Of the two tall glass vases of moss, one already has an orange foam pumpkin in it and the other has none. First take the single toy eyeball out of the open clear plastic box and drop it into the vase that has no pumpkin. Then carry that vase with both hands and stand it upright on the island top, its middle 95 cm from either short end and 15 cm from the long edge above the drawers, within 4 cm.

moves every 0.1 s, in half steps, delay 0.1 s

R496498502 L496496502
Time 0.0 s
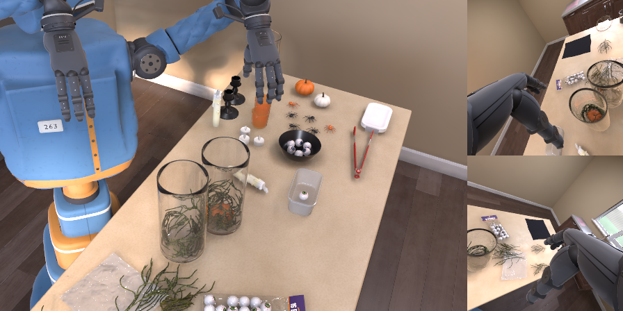C541 R428646458500600500537500407096t517487622i529606624m506607625r482607621e344624472 L522661504500600500463500593096t517513622i529394623m506393625r482393621e510647596

R496502502 L496502502
R497514500e508524488 L497514500e501516496
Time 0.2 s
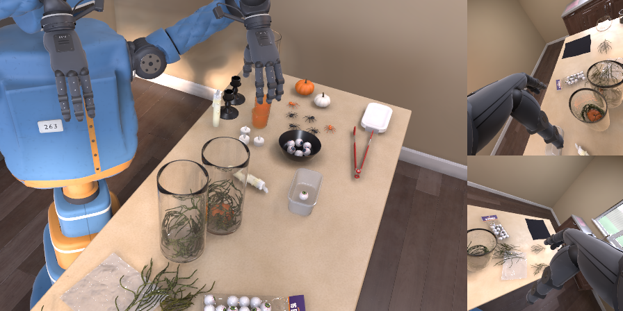C541 R428647458500600500537500407096t517487622i529606624m506607625r482607621e344624472 L522661504500600500463500593096t517513622i529394623m506393625r482393621e510647596

R497528500e512546481 L497528500e503532494
R499542499e511556480 L499540499e505546494
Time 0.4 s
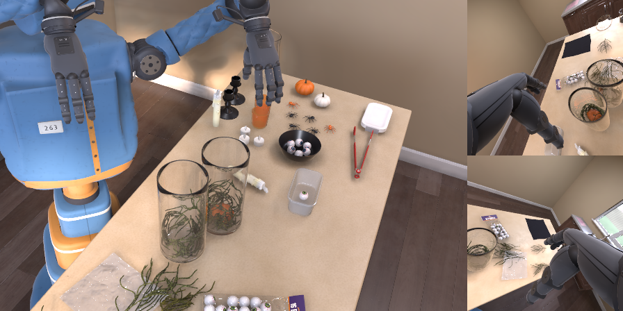C541 R428649458500600500537500407096t517487622i529606624m506607625r482607621e345625471 L522664504500600500463500593096t517513622i529394623m506393625r482393621e510648596

R499550499e508556480 L499548499e507552496
R496550502e506556479 L496550502e507554496
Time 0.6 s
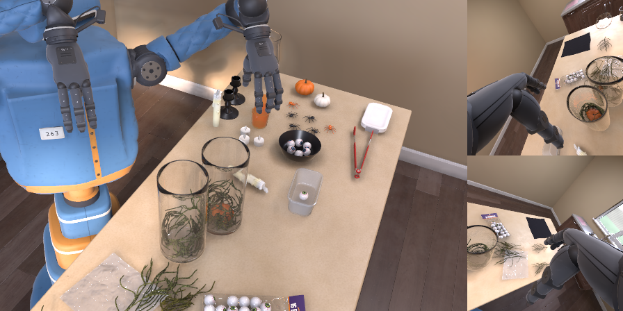C541 R429655457500600500537500407096t517487622i529606624m506607625r482607621e346632469 L522669503500600500463500593096t517513622i529394623m506393625r482393621e511653596

R496542502e507550484 L494542503e505550494
R496538502e507546487 L497536503e504546493
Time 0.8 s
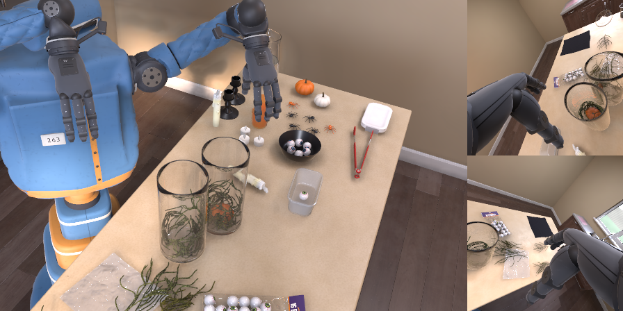C541 R429660457500600500537500407096t517487622i529606624m506607625r482607621e346638467 L522675503500600500463500593096t517513622i529394623m506393625r482393621e512660596

R496540502e508546486 L497538503e505546491
R496538502e508546486 L496538502e505546491
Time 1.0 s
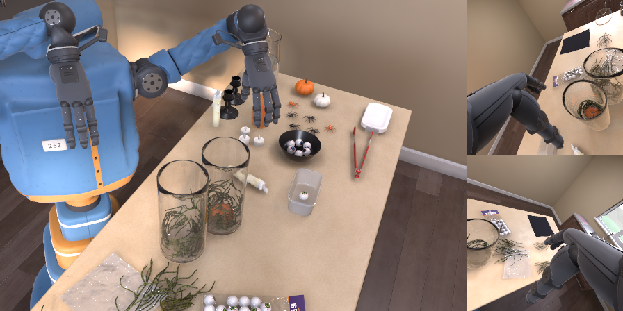C541 R429665457500600500537500407096t517487622i529606624m506607625r482607621e347643465 L522679503500600500463500593096t517513622i529394623m506393625r482393621e512665595

R496536502e507546487 L496536502e505544491
R496534502e508544488 L496534502e504544493
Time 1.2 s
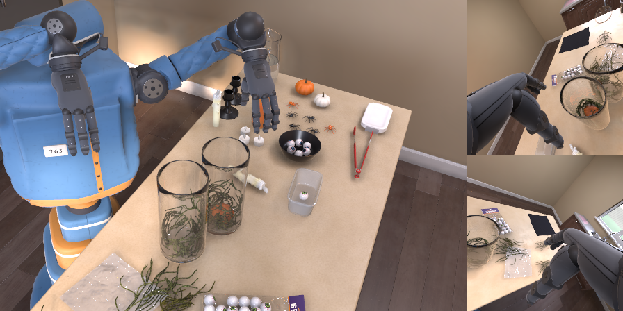C541 R429669457500600500537500407096t517487622i529606624m506607625r482607621e347648464 L522684503500600500463500593096t517513622i529394623m506393625r482393621e513671595

R497536503e510546487 L497536503e505546491
R496534504e510544487 L496532504e504546493
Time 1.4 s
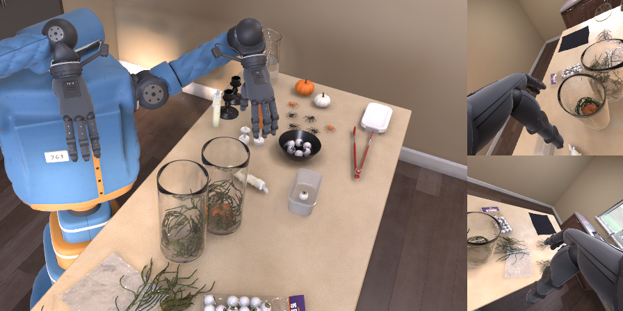C541 R429674457500600500537500407096t517487622i529606624m506607625r482607621e348653462 L522688503500600500463500593096t517513622i529394623m506393625r482393621e513676594

R495522506e510538493 L496520504e501536493
R495506506e508522497 L496506504
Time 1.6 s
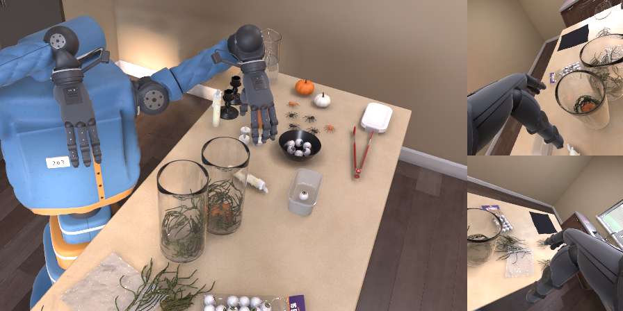C541 R429677458500600500537500407096t517487622i529606624m506607625r482607621e348658461 L522692504500600500463500593096t517513622i529394623m506393625r482393621e514681594

L496498504
hold
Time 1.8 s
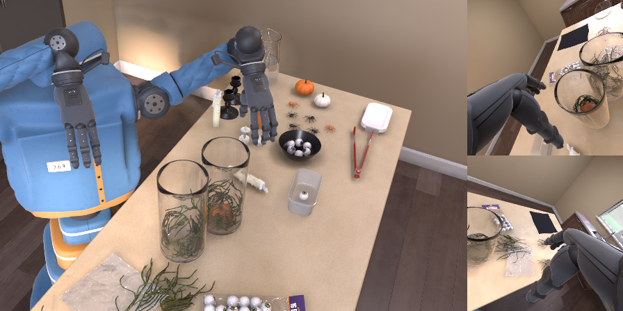C541 R428678458500600500537500407096t517487622i529606624m506607625r482607621e349660461 L522692504500600500463500593096t517513622i529394623m506393625r482393621e514684593

L496498502
hold
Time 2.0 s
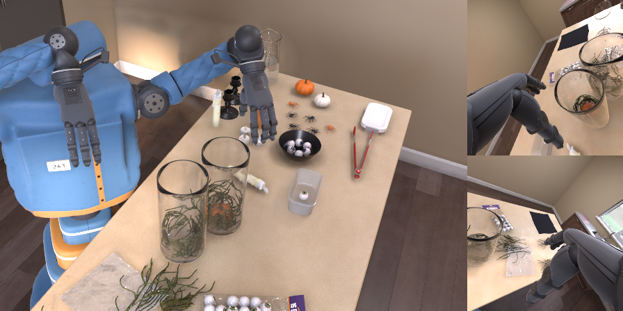C541 R428677458500600500537500407096t517487622i529606624m506607625r482607621e349660461 L522692504500600500463500593096t517513622i529394623m506393625r482393621e514684593

Rt500502501i500498501m500498500r500498500 L499500501t500498501i500502501m500502500r500502500
Rt500507502i499493501m500492500r501492500 L509504503499506499500t500493502i499507501m500508500r501508500
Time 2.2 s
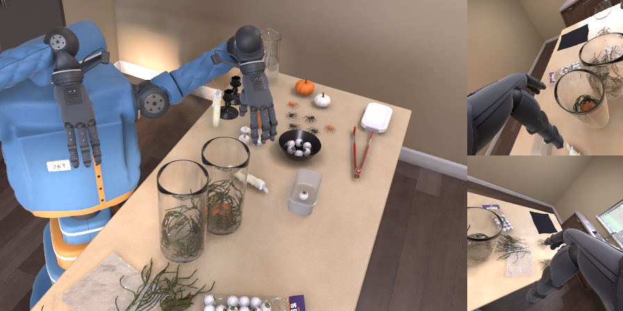C541 R428678458500600500537500407096t517487622i529606624m506607625r482607621e349660461 L522692504500600500463500593096t517513622i529394624m506393625r482393621e514684593

Rt500511501i499489501m500488500r501488500 L523512502499512499500t500489501i499511501m500512500r501512500
Rt500511501i499488500m500488500r501489500 L541524503497520497500t500489501i499512500m500512500r501512500
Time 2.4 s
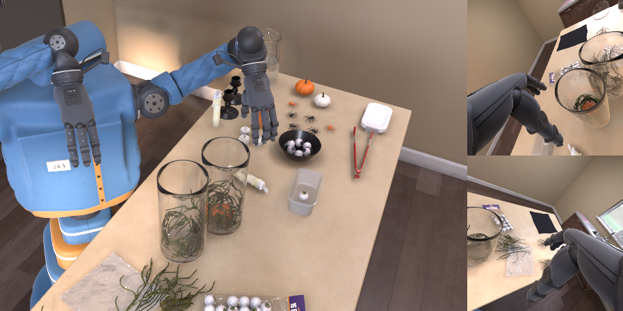C541 R428678458500600500537500407094t517491623i529601625m506602625r483602621e349660461 L524693504500600499466501594093t517509623i529399625m506398625r482398621e514685593

Rt500512500i499489500m500488500r501488500 L555536505497528494500t500488500i499511500m500512500r501511500
Rt500511500i499488500m500488500r501488500 L562544507497532494500t500494501i500503501m500502500r501506500
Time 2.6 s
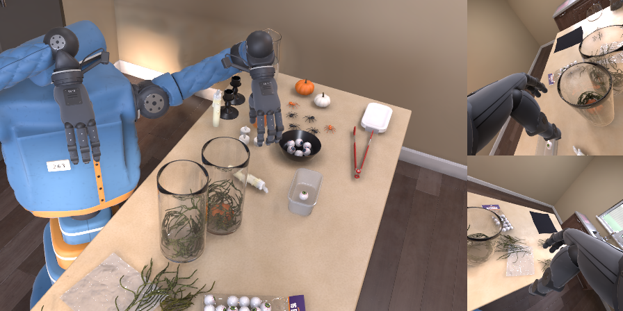C541 R428678458500600500537500407078t517499624i528593625m506594625r483594621e349660461 L529696504501600498474502597078t517501624i528407625m506406625r483406621e517690593

Rt500512500i499488500m500488500r501488500 L563548509497532494500t500499500i500502500m500501500r500501500
Rt500512500i499488500m500488500r501488500 L560550512496532493500t500499500m500501500r500502500
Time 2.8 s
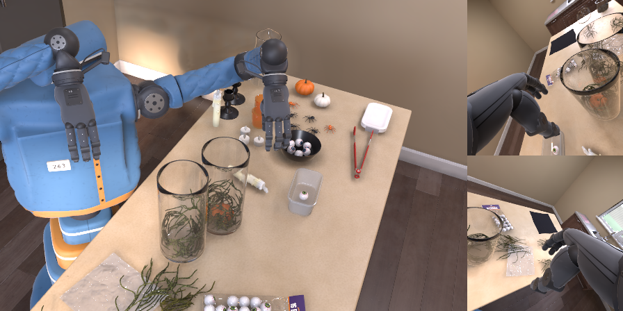C541 R429678458500600500537500407064t517506624i527585625m506587625r484586621e349660461 L537702505503600497486504599071t517496624i528410625m506409625r484410621e520697591

Rt500510500i500495500m500495500r500495500 L558552514496534493500t500487500i499508500m500505500
Rt500503500i500496500m500495500r500495500 L557556515496534493500t500501500i500501500m500501500r500501500
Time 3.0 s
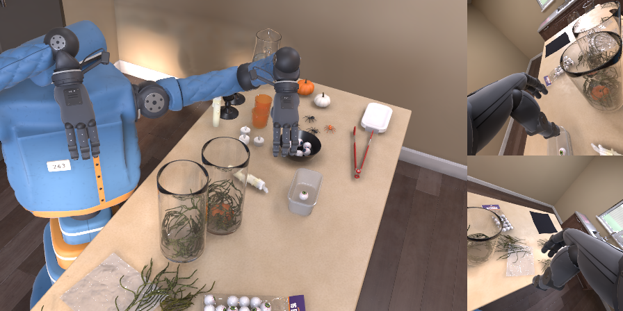C541 R428678458500600500537500407049t517513624i526578625m506579625r485579621e349660461 L544708506504600494499506600070t517496624i527411625m506409625r484411621e522706589

Rt500502500i500498500m500497500 L554558518497532492500t500499500i500502500m500501500r500501500
Rm500499500 L550558520495532490500t500504499i500498500
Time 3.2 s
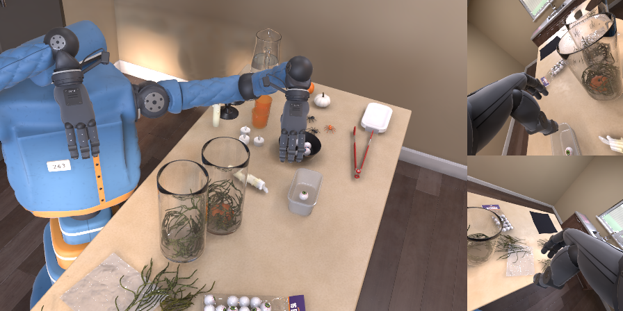C541 R428678458500600500537500407045t517516624i526577625m506578625r485578621e349660461 L551714507506599491512508599063t517492624i527414625m506411625r484411621e524714586

Rt500509499i500494499m500497499 L547558523495534490500m500501500
Rt499500500i500499500m500499500 L546560524494534492500
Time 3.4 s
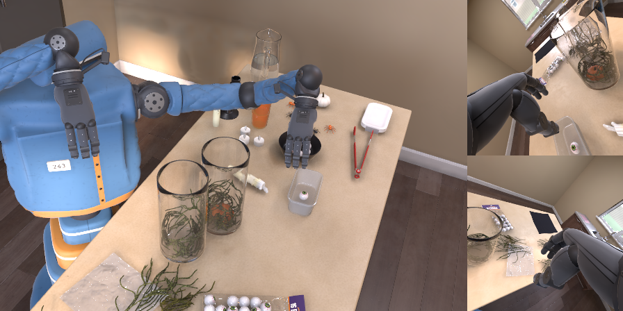C541 R428678458500600500537500407043t517516624i526576625m506577625r485576621e349660461 L557721509508599488524509597065t517494624i527413625m506411625r484412621e524721584

Rt499500500 L545558526494532492500
Rt500498500 L540554524494530492500
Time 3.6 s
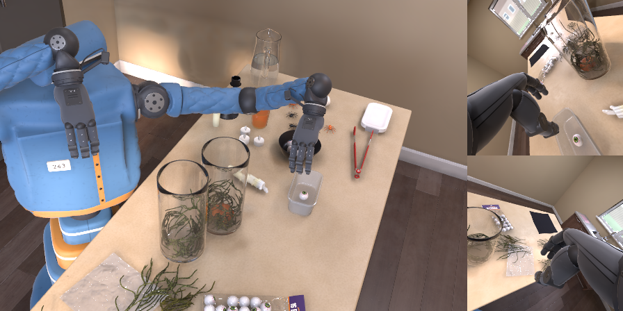C541 R428678458500600500537500407039t517519624i526573624m506575624r485576621e349660461 L562728512508598485537511592066t517494623i527413625m506412625r484412621e524725582

L535546524493528493500
Ri500501500 L526534522494522495500
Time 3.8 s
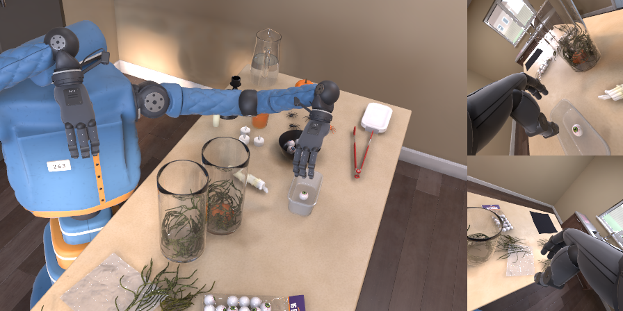C541 R428678458500600500537500407041t517518624i526575625m506575625r485576621e349660461 L567734514509598481547512587066t517494623i527413625m506412625r484412621e525726581

L515522517496514496500
L505510510498506496500
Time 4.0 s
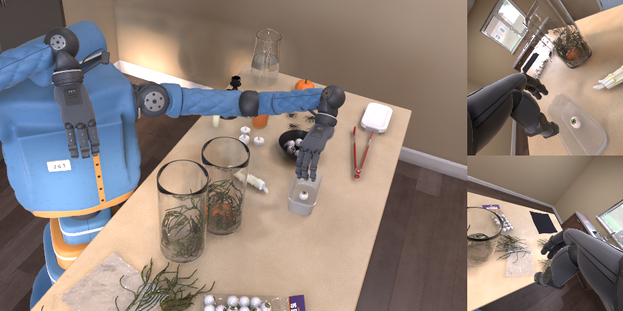C541 R428678458500600500537500407040t517519623i526575625m506575625r485576621e349660461 L570738516509597478554514583066t517494623i527413625m506412625r484412621e525726580

hold
hold
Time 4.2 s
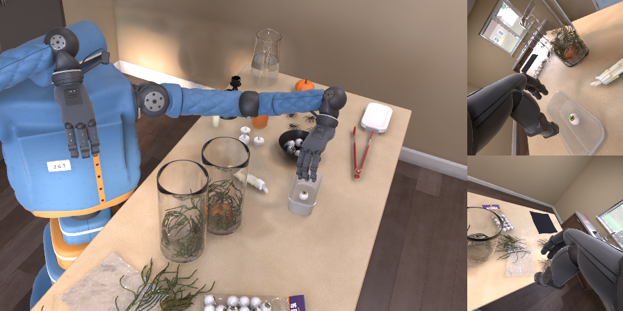C541 R428678458500600500537500407041t517519623i526576625m506575625r485576621e349660461 L571739516510597477555514582066t517494623i527413625m506412625r484412621e525727580

L494498503500500500500
L494498503
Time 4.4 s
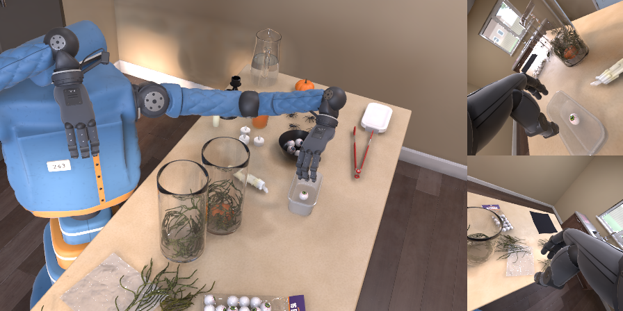C541 R428678458500600500537500407041t517519623i526576625m506575625r485576621e349660461 L571739516510597478555513582066t517494623i527413625m506412625r484412621e525727580

R494496503
hold
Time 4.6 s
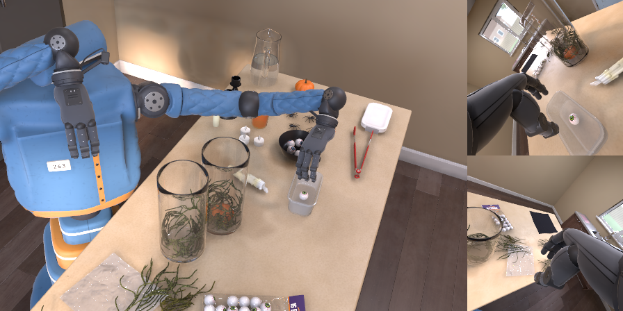C541 R428678458500600500537500407041t517519623i526576625m506575625r485576621e349660461 L571739516510597477556514582066t517494623i527413625m506412625r484412621e525727580

R494496503
hold
